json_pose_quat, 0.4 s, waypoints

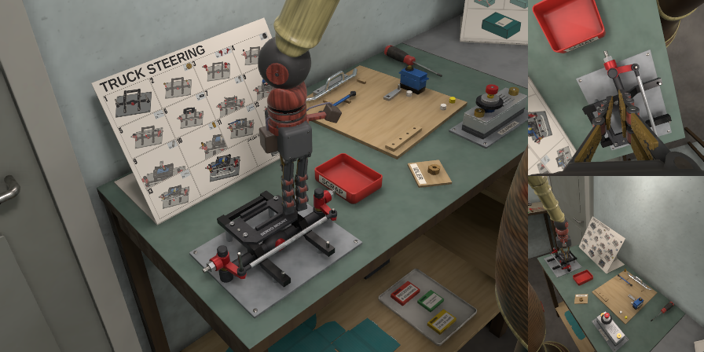R 451 334 960, 0 0 -100, -97 23 0, 13. Base. Camera -200 773 1621, 68 -40 -61, -55 -83 -7
{"arm": {"position": [0.451, 0.334, 0.960], "rotation": [0.001, 0.621, -0.784, 0.001], "gripper": 0.013}, "base": [0.000, 0.000, 0.000]}

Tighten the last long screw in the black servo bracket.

{"arm": {"position": [0.450, 0.334, 0.959], "rotation": [0.001, 0.623, -0.782, 0.000]}, "base": [0.001, 0.000, 0.000]}
